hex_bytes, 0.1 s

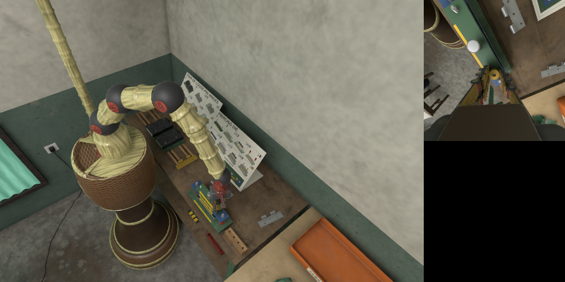R 66 1203 597, 0 100 0, 99 0 17, 26. Base. Camera 2173, 2 76 65, 100 -3 0

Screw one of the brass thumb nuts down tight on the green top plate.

800800800802800A98FFF800800800
